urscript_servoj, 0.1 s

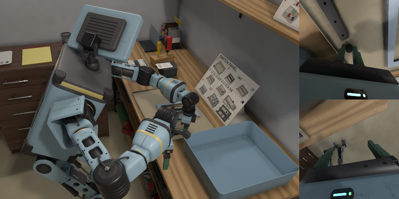R joints 132 72 -92 124 -79 97 -127, 401 -335 193, 0 0 -100, 0 -100 0, 110. L joints 104 0 -83 52 75 -87 -156, 601 -5 21, 0 0 -100, 47 88 0, 22. Torso joints 395. Base. Camera 216 -1066 1027, 13 80 -59, 99 -13 4
servoj([2.3029, 1.2563, -1.6033, 2.1656, -1.3872, 1.6957, -2.2203]) # right
rq_move(0) # right
servoj([1.8135, -0.0086, -1.4413, 0.9116, 1.3017, -1.5241, -2.7174]) # left
rq_move(203) # left
set_torso([0.395])
set_base([0.000, 0.000, 0.0000])

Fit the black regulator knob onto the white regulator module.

servoj([1.8320, -0.0019, -1.4291, 0.9309, 1.3093, -1.5485, -2.7081]) # left
rq_move(255) # left
